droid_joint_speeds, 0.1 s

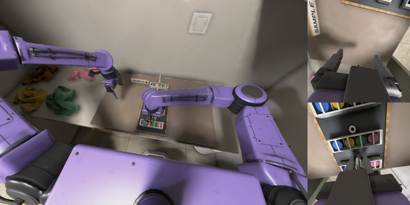R joints 86 12 80 107 -67 -97 127, 353 53 58, 0 0 -100, -2 -100 0, 25. L joints 148 41 19 114 -39 -66 -37, 460 282 140, 0 0 -100, -100 2 0, 94. Torso joints 780. Base. Head 9 59. Camera 117 10 630, 51 8 -86, 15 -99 0

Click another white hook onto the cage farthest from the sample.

[-0.02, 0.00, 0.02, 0.00, -0.01, -0.02, 0.01, 0.66, 0.00, 0.00, 0.00, 0.00, 0.00, 0.00, 0.00, 0.00, 0.000, 0.000, 0.000, 0.00, 0.00, 0.00]
